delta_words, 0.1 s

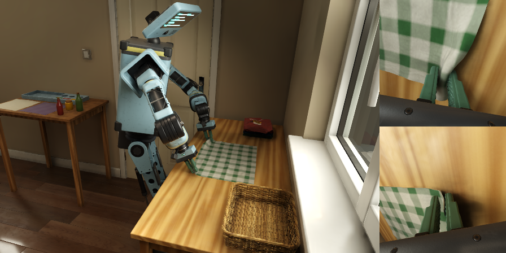R 44 716 1215, 48 87 -12, -84 50 22, 10. L 149 715 1594, 29 95 -9, -90 30 32, 17. Base. Camera 1508, 1 37 93, 100 -3 0

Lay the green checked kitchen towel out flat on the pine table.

R left 3 up 1 open 6 L left 1 up 1 open 7
